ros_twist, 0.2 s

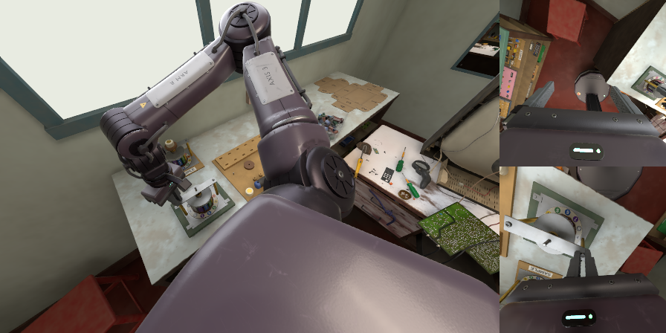R 414 -194 130, 0 0 -100, -11 99 0, 8. L 494 180 336, 0 0 -100, 0 -100 0, 110. Base. Head -63 50. Camera 89 -69 613, 28 -57 -77, -89 -45 0

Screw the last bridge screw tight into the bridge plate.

right_twist: {linear: {x: 0.000, y: 0.000, z: 0.000}, angular: {x: 0.00, y: 0.00, z: -0.49}}
right_gripper: {position: 0.023}
left_twist: {linear: {x: 0.000, y: 0.000, z: 0.000}, angular: {x: 0.00, y: 0.00, z: 0.00}}
left_gripper: {position: 0.110}
cmd_vel: {linear: {x: 0.000, y: 0.000}, angular: {z: 0.00}}
head: {pan: 0.00, tilt: 0.00}
